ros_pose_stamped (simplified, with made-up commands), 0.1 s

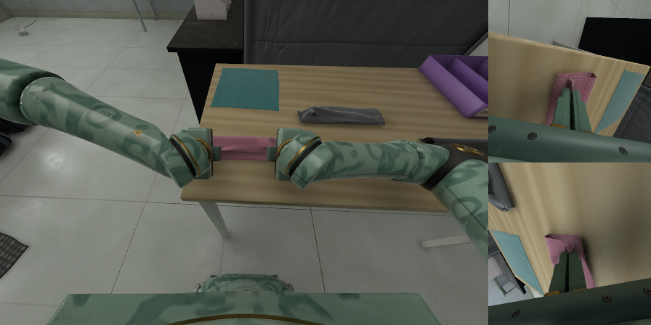R 498 -98 25, 65 0 -76, -76 4 -65, 2. L 503 96 24, 65 -2 -76, 76 -1 65, 3. Base. Head 0 57. Camera 220 0 400, 54 0 -84, 0 -100 0
right_pose: {position: {x: 0.4977, y: -0.0980, z: 0.0254}, orientation: {x: -0.650, y: 0.678, z: -0.239, w: 0.247}}
right_gripper: {position: 0.0017}
left_pose: {position: {x: 0.5030, y: 0.0958, z: 0.0235}, orientation: {x: 0.670, y: 0.658, z: 0.241, w: 0.248}}
left_gripper: {position: 0.0027}
base: {forward: 0.0000, left: 0.0000, turn_left: 0.000}
head: {pan: -0.002, tilt: 0.999}

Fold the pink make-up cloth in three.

right_pose: {position: {x: 0.4975, y: -0.0990, z: 0.0249}, orientation: {x: -0.649, y: 0.677, z: -0.242, w: 0.250}}
right_gripper: {position: 0.0000}
left_pose: {position: {x: 0.5029, y: 0.0963, z: 0.0236}, orientation: {x: 0.669, y: 0.657, z: 0.243, w: 0.250}}
left_gripper: {position: 0.0051}
head: {pan: -0.005, tilt: 0.998}
